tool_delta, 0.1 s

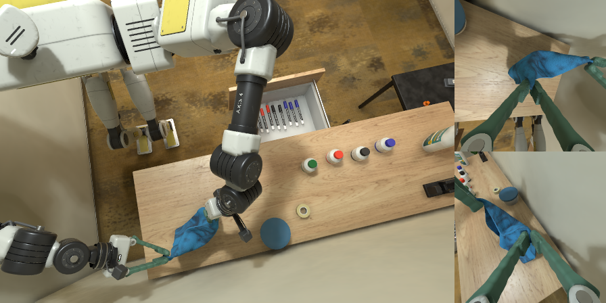R -189 801 -142, 75 65 -12, -16 0 -99, 3. L -45 800 -27, -31 92 -25, -88 -38 -28, 1. Camera 1238, 0 98 22, 100 0 0

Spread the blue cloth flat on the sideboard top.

R508509486498498502503 L522508489499506517504
